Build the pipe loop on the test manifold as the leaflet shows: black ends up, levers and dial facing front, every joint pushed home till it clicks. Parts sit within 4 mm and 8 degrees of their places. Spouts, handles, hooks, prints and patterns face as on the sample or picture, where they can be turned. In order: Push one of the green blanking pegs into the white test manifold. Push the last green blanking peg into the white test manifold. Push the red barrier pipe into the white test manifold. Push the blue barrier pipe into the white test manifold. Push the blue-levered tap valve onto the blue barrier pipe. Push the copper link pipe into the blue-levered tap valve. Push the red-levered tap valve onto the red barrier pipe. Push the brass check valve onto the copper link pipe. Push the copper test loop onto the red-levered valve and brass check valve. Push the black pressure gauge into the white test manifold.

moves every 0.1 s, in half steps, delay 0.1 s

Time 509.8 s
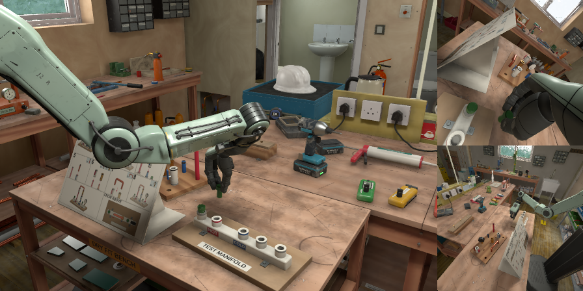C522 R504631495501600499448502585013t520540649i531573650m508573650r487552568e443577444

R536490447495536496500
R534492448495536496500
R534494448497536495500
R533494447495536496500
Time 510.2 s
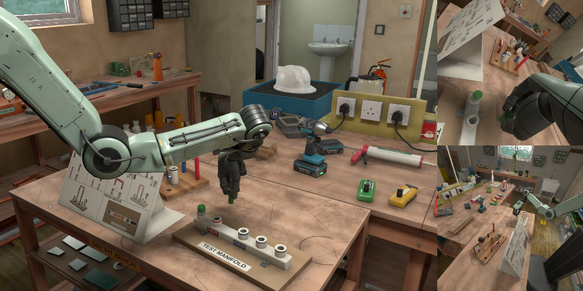C522 R512629483503600496474505597013t520540649i531573650m508573650r487552568e440579438

R530494446495536496500
R530494446495536496500
R529494444495534496500
R529496444495534496500
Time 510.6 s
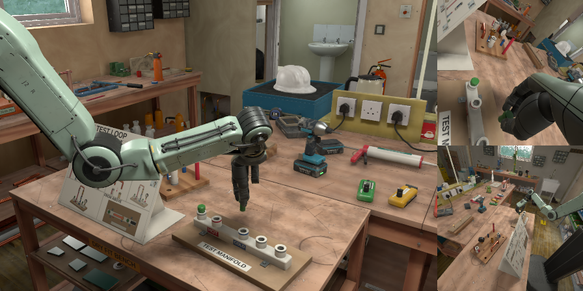C522 R518628472504600492499508600013t520540649i531573650m508573650r487552568e438581434

R527498445495536496500
R527498443495536496500
R525500444495536496500
R521504450495530496500
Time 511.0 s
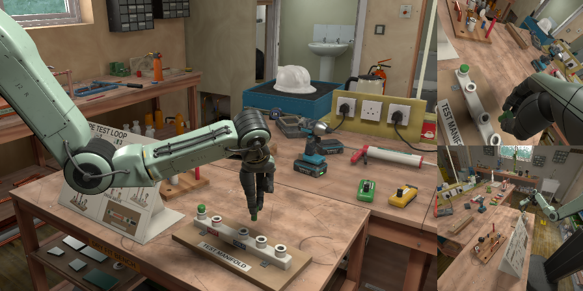C522 R524627459504599488527511596013t520540649i531573650m508573650r487552568e435583430

R517506459495524496500
R511514474498516496500
R504520486499508498500
Rt501518494i498490496
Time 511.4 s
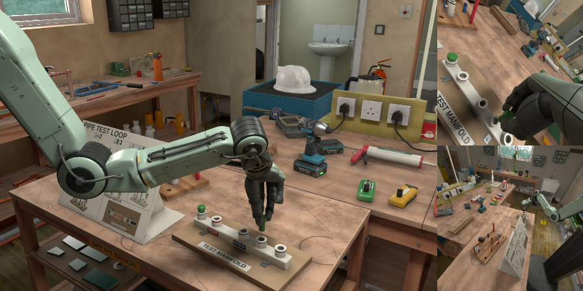C522 R528630451504599485543512590013t520540649i531573650m508573650r487552568e432584427

hold
R500500500
hold
hold
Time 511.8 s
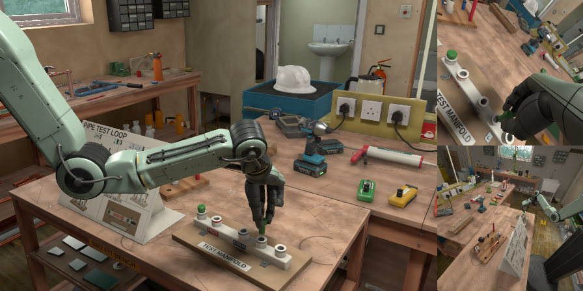C522 R528631451504599485543512590014t519540649i531573650m508573650r487552568e432584427

R499508498508502498500
R496516497514502497500
R496518497511500499500
R500516500
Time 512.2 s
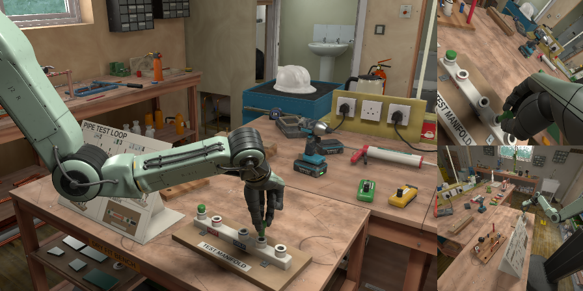C522 R527634451505600492543505590014t519540649i531573650m508573650r487552568e430585426

R500514500
R500510500
R498512501
R498512501
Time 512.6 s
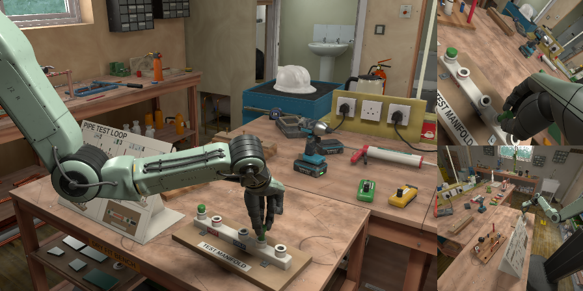C522 R527636451505600492543505590014t519540649i531573650m508573650r487552568e430585426

hold
hold
hold
R500508500t502526490i498486495m499487494
R500518500t502528489i498485495m499486494
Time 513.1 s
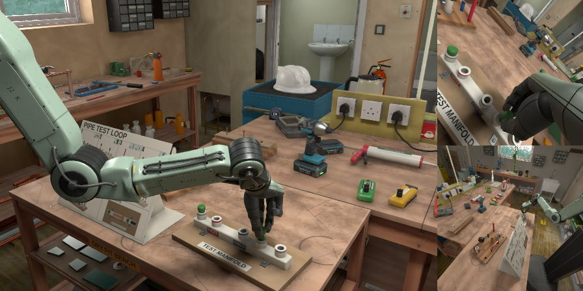C522 R527638451505600492543505590013t519540649i531573650m508573650r487552568e430585426

R500520500t503528489
R500516500i497484494
R500512500t503528489i497485494
R500514500
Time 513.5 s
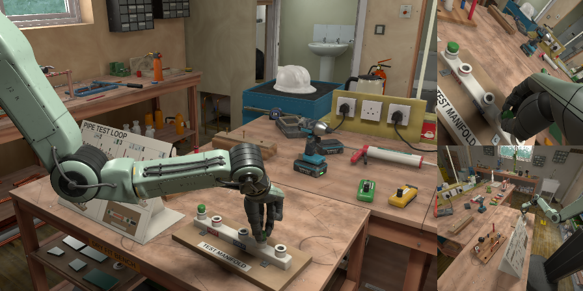C522 R527641451505600492543505590012t519541648i531572650m508573650r487552568e430585426

R500518500
R500522500
Rt504530488i498486495
hold
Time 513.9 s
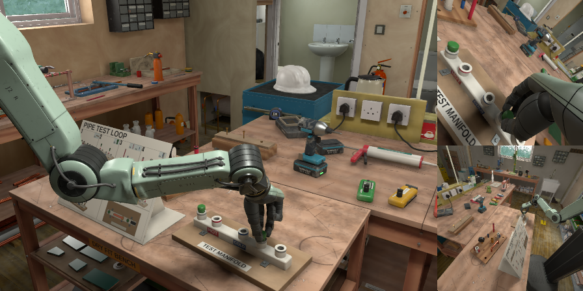C522 R527641451506600492543504590012t519540648i531572649m508572649r487552568e430585426

hold
R500526500t505536484i496483494m499483492
R500530500t505538483i496482493m499482492
R498532501
R500536500
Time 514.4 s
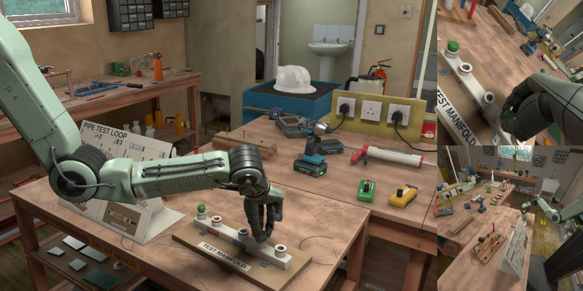C522 R527641451506600493543504590012t519541648i531572649m507572649r487552568e430585426

hold
R500534500
hold
hold
R500514500
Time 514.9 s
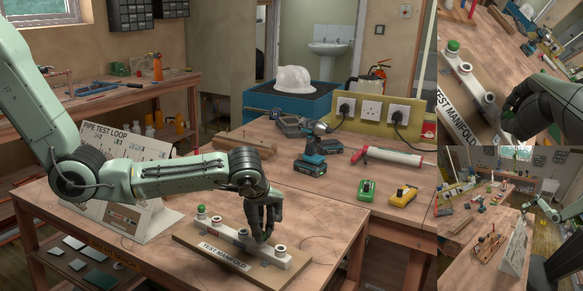C522 R527642451506600493543504590011t519540648i531571649m507571649r487552568e430585426

R500498500
R500496500
R500496500
hold
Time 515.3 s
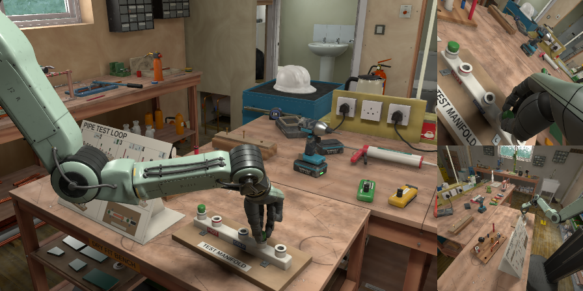C522 R527641451505600492543505590012t519540648i531571649m507571649r487552568e430585426

hold
R500504500t502520493i498491497m500491496
R500510500t500499500i500499500m500499500
R500506500i500501500m500501500
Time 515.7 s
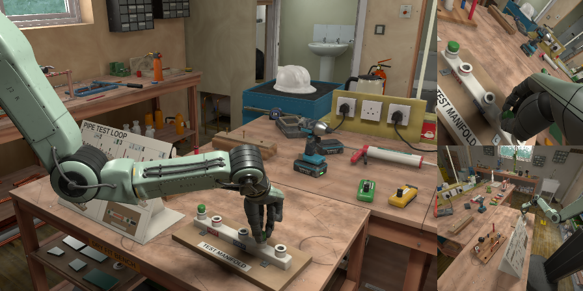C522 R527641451505600492543504590013t519539649i531572649m507571649r487552568e430585426

R500502500
R499500498t500501500i500501500m500501500
R499498498t500500499i500501500m500501500
Rt500496499i500505500m500505500r500500501
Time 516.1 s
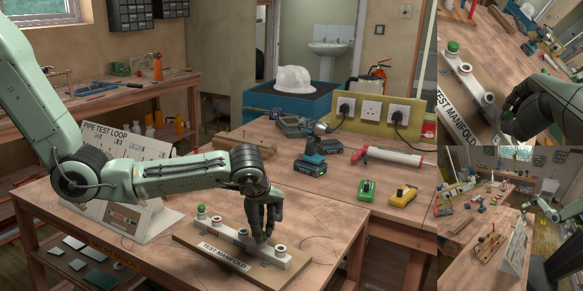C522 R527641451505600492543505590017t519538649i531574650m506573650r487552568e430585426

Rt500491500i500510500m501510500r500498505
Rt501489500i499514500m501514500r500499506
Ri499509500m501508500r500499506
Rt501497500i500502500r500499506
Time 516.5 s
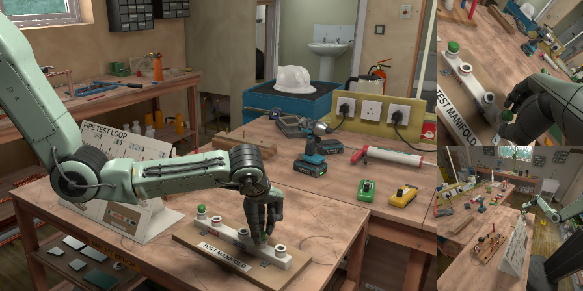C522 R527641451505600492543505590037t519528648i531585650m507585650r487551573e430585426

R500498500t500501500m501498500r500498506
R498486501t500504500i500500501m501499500
R497472504t501513498i499497499m500496499r500499500
R492462520t500501500i500498500m500499500r500499501
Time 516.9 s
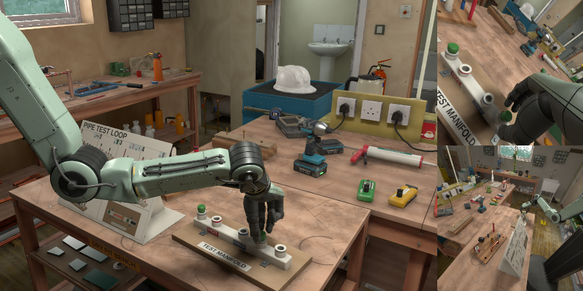C522 R527638451505600492543505590034t520531648i531586650m508584649r487549579e430585426

R485458540t500506499i500495499m500496499r500500499
R473462564501502502500t499494501i500500501m500501501r500500501
R463468585r500500501
R459474594503500501500
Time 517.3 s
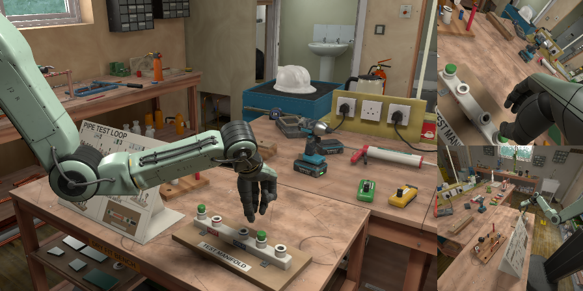C522 R522629465505600492544505590033t519531648i530583650m508583650r487548579e426587430

R460478596504500503500
R460478596504502503500
R460480596
R460482596503502501500
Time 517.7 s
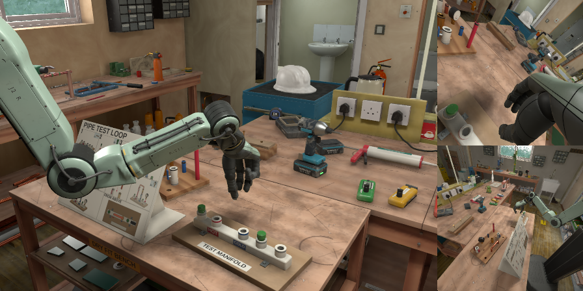C522 R514625484503600494545504589035t519529648i530584650m508584650r487548580e423587434

R460482596
R458482597504500503500
R460482596505500502500
R461484593
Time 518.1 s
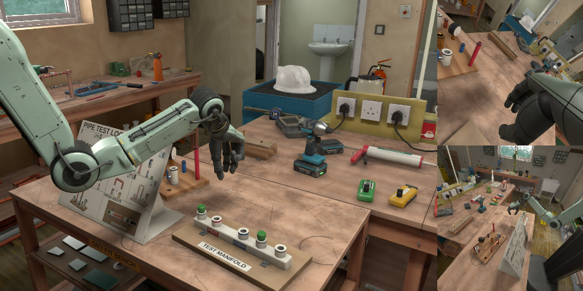C522 R503620508502600495546503589035t519529648i530584650m508584650r487548580e420587442

R459484594503502501500
R458484597504502503500
R458484597
R460486596503500501500
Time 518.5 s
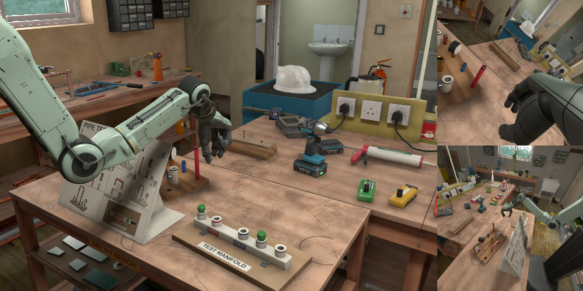C522 R494617529501600497547502588035t519529648i530584650m508584650r487548580e420585451

R460486596504502500500
R460490596
R460492596503502501500
R464498582504500503500
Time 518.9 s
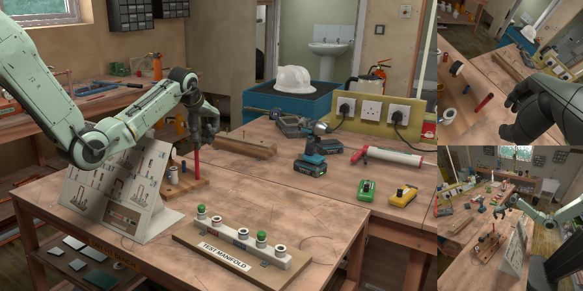C522 R485615551501600498548501588035t519529648i530584650m508584650r487548580e421582461

R472506567
R483514541
R491518518
R497512504502502499500
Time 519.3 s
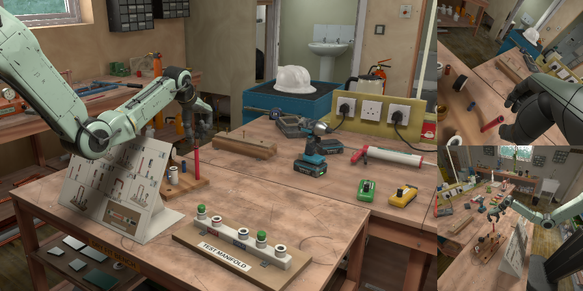C522 R481617562500600499548501588035t519529648i530584650m508584650r487548580e420580466

R500504500
hold
hold
R502516499t500501500i500497500m500498500
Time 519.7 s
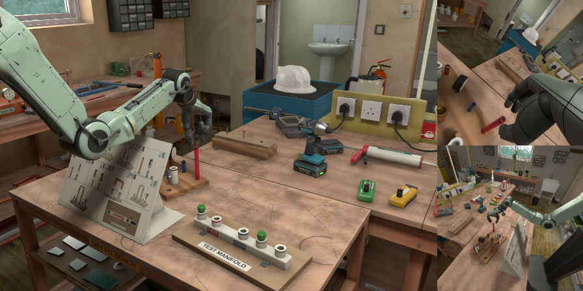C522 R481618562500600500549500587035t519529648i530584650m508584650r487548580e420580466

R502532499t500504500i500494500m500495500
R501540497i500494500m500495500
R499538498503498501500t500504501i500494500m500495500
R500530500t500503501i500494500m500495500
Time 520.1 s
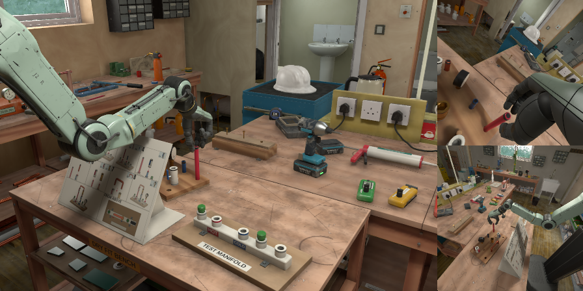C522 R481626562500600500548500588026t519533649i530577650m508578650r487548580e419581465

R500520500500500500500t500504500i500494500m500495500
Rt500506500i500493500m500495500
R500502500t500506500i500493500m500495500
Rt500506500i500493500m500495500
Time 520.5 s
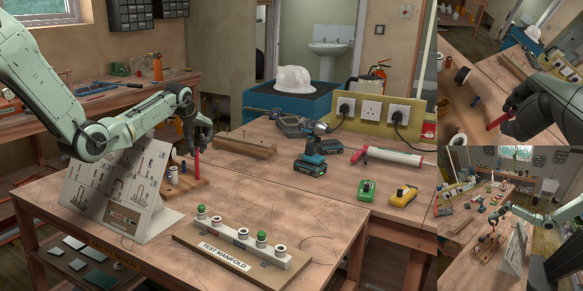C522 R481628562500600500548500588015t519538649i531570651m508573650r487548580e419581464

Rt500506500i500493500m500494500
Rt500501499i500498499m500494499
Rt500503499i500496498m500499499
Rt501510497i499494498m500498498r500500499
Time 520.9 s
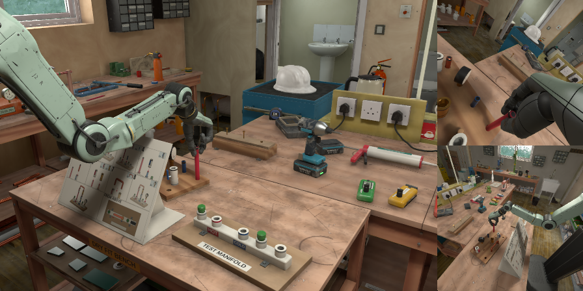C522 R481628561500600500548500588008t519540649i531565650m508568650r487548580e419581464

Rt502517496i498492498m500496498r500500496
Rt502515496i498493498
Rm499494497r500500496
Ri498492497m499493497r500500497
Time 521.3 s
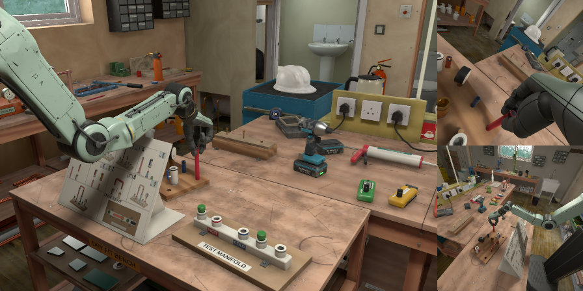C522 R481628562500600500548500588005t519543649i531565651m508569650r487548576e419581464

Rr500500497
R500498500t502514496r500500497
R500488500m500493497r500501497
R499474498t503515495r500501497
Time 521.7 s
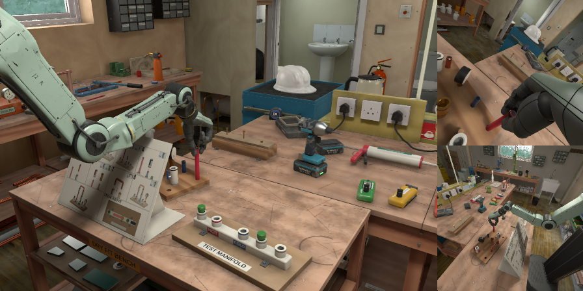C522 R481627562500600500548500588005t519543649i531564651m508568650r487549572e419581464

R501458488i498492497r500501497
R506450472500502500500r500501497
R513456443500504500500t503516495i498491497m499492497
R518464418500506500500t503517494i498491496m499491496r500502499
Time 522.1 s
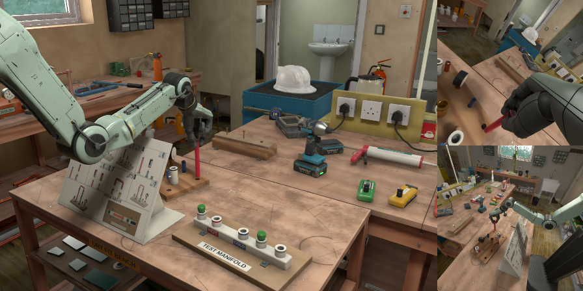C522 R482618555500600501549499587004t519543649i531564651m508568650r487550568e419582461

R520470408498506501500r500502499
R520474406498506501500m500492496
R520480406498506501500
R520482406498506501500
